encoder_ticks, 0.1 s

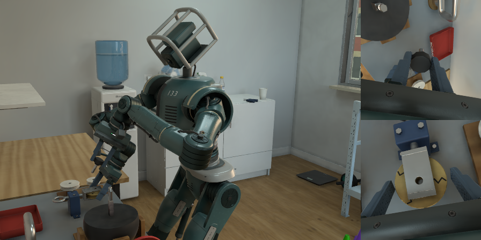R joints 63 21 -99 116 -159 91 99, 413 -25 71, 62 0 -79, 2 -100 1, 96. L joints 73 55 -62 130 -113 89 135, 440 170 268, 48 -16 -87, 78 -37 50, 32. Torso joints 393. Base. Camera 707 1333 679, -43 -88 -23, -90 44 1
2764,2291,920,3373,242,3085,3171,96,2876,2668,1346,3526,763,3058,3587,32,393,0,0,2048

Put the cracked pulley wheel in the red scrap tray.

2770,2289,915,3371,247,3082,3176,96,2876,2669,1346,3526,764,3058,3587,21,392,0,0,2048
